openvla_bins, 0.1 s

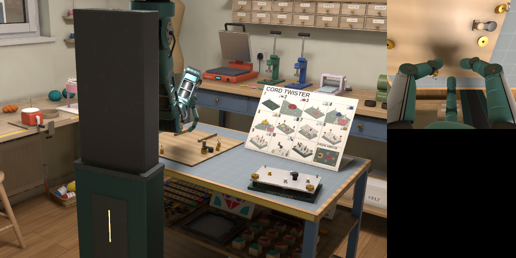R -42 -3 1855, -2 96 29, 42 27 -87, 36, tips 0 -26 153, 23 13 152, -23 13 152. Base. Camera 651, 2 -96 -29

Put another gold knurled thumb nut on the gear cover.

114 124 140 128 118 125 63 128 128 128 128 128 128 128 128 128 128 128 128
